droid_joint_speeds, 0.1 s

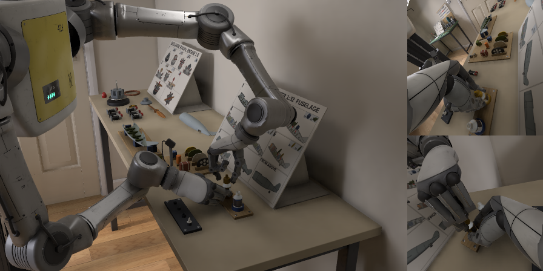R joints 10 4 -66 92 -54 -69 150, 512 108 28, 63 60 -50, 69 -73 0, 9, tips 15 32 134, 17 65 135, 7 49 67, -11 47 60. L joints 85 31 -110 73 -59 85 27, 514 116 69, 1 1 -100, 94 -34 0, 14, tips 15 -30 134, 16 -72 136, 7 -47 80, -11 -43 71. Torso joints 789. Base. Camera 561 -901 597, -10 92 -37, 100 10 -2

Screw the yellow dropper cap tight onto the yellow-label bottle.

[0.00, 0.00, 0.00, 0.00, 0.00, 0.00, 0.00, 1.00, 0.000, 0.000, 0.000, 0.000, 0.000, 0.000, 0.000, 0.000, 0.000, 0.000, 0.000, 0.000, -0.27, 0.44, 0.21, 0.18, 0.52, -0.65, 1.28, 0.87, 0.000, 0.000, 0.000, 0.000, 0.000, 0.000, 0.000, 0.000, 0.000, 0.000, 0.000, 0.000, 0.000, 0.000, 0.000, 0.00]
